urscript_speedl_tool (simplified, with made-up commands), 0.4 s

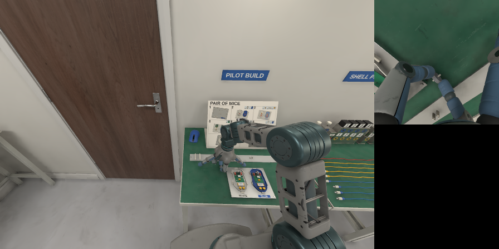R 192 687 457, 0 100 0, 1 0 100, 16, tips 0 -18 158, 121 0 141, 0 18 158, -122 0 140. Base. Camera 708, 0 64 76, 100 0 0

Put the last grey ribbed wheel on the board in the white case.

speedl(in_tool([-0.005, -0.002, -0.074, 0.00, 0.00, 0.00]), a=5)
rq_move(254)
set_thumb([0.000, 0.000, 0.000])
set_index([0.000, 0.000, 0.000])
set_middle([0.000, 0.000, 0.000])
set_ring([0.000, 0.000, 0.000])
set_base([0.000, 0.000, 0.000])
